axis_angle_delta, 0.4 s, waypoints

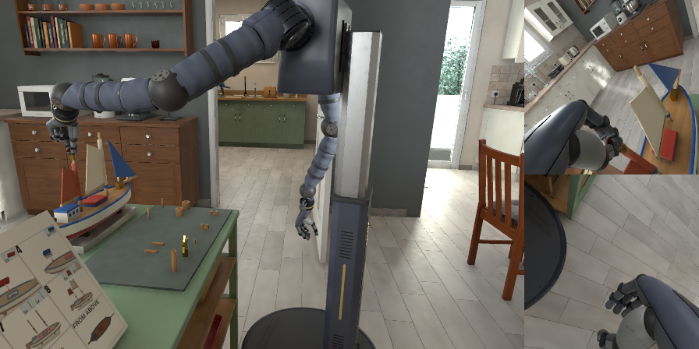R 88 -339 577, -56 -15 -81, 83 -6 -56, 31, tips 15 24 124, 21 70 125, 4 70 125, -12 70 122, -28 73 110. L 693 349 1054, 15 -13 -98, -84 50 -20, 0, tips 16 -43 123, 23 -49 124, 7 -53 125, -10 -42 56, -22 -41 51. Base. Camera -230 1140 1286, 34 -90 -27, -93 -36 1

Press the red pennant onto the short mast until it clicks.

right gripper: 3.1; thumb: 0.0 0.0 0.0; index: 0.0 0.0 0.0; middle: 0.0 0.0 0.0; ring: 0.0 0.1 0.0; little: 0.0 0.0 0.0
left position: 0.0 -0.1 -0.1; rotation: 0.01 0.02 1.00 1.4; gripper: 0.0; thumb: 0.0 -1.1 -0.4; index: -0.1 0.3 -0.1; middle: -0.1 0.7 -0.4; ring: 0.0 -0.2 -0.1; little: 0.0 -0.1 0.0
base: 0.0 0.0 0.0
